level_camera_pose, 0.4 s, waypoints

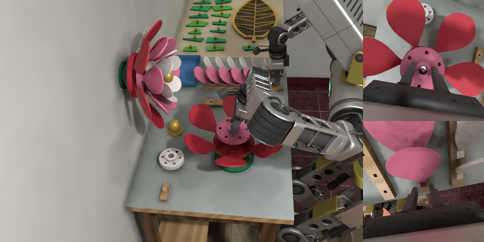R 297 1036 1292, 5 100 -1, 16 1 99, 30. L 81 921 927, -34 94 5, 15 0 99, 41. Base. Camera 1086, -7 69 72, 100 10 0
R574759573505600499516501599030 L520730482466594505515500599041 B500500500

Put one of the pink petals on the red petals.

L520733482466594505515500599033
